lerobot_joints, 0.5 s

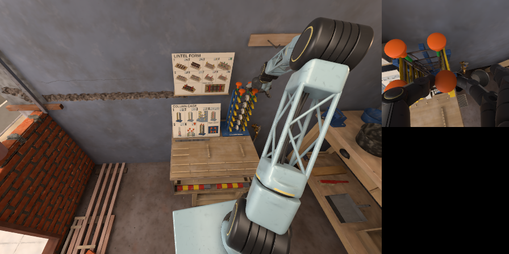R joints 35 38 9 90 -4 18 85, 847 -410 464, 53 -21 -82, -37 -93 0, 36, tips 0 -30 175, 30 95 176, 0 29 177, -30 102 174. Torso joints 728. Base. Camera 18 190 1079, 67 -11 -74, -16 -99 0
{"j1.pos": 35.0, "j2.pos": 37.8, "j3.pos": 9.1, "j4.pos": 90.2, "j5.pos": -3.6, "j6.pos": 17.6, "j7.pos": 85.0, "grip.pos": 24, "thumb_x.pos": 0.0, "thumb_y.pos": -30.1, "thumb_z.pos": 174.8, "index_x.pos": 30.3, "index_y.pos": 95.4, "index_z.pos": 175.9, "middle_x.pos": 0.0, "middle_y.pos": 29.0, "middle_z.pos": 177.1, "ring_x.pos": -30.3, "ring_y.pos": 102.5, "ring_z.pos": 173.7, "t1.pos": 728.4, "forward.pos": 0.0, "left.pos": 0.0, "turn_left.pos": 0.0}

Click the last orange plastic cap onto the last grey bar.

{"j1.pos": 35.0, "j2.pos": 37.4, "j3.pos": 9.1, "j4.pos": 89.9, "j5.pos": -3.4, "j6.pos": 18.4, "j7.pos": 84.9, "grip.pos": 14, "thumb_x.pos": 0.0, "thumb_y.pos": 2.1, "thumb_z.pos": 162.0, "index_x.pos": 30.3, "index_y.pos": 95.3, "index_z.pos": 176.0, "middle_x.pos": 0.0, "middle_y.pos": -18.4, "middle_z.pos": 153.0, "ring_x.pos": -30.3, "ring_y.pos": 107.4, "ring_z.pos": 170.4, "t1.pos": 728.6, "forward.pos": 0.0, "left.pos": 0.0, "turn_left.pos": 0.0}
